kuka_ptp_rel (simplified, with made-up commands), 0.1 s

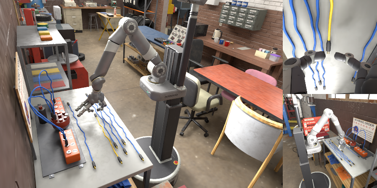R joints 3 33 6 120 -34 29 15, 538 -12 50, 8 -13 -99, 100 7 7, 22, tips 0 -23 158, 30 125 156, 0 22 160, -30 125 157. Torso joints 845. Base. Camera 764 1181 904, -39 -77 -50, -91 41 7

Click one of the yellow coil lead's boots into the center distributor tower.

PTP_REL {A1 -0.63, A2 0.05, A3 -0.46, A4 0.08, A5 -0.33, A6 -0.35, A7 0.61}
GRIP(21.8)
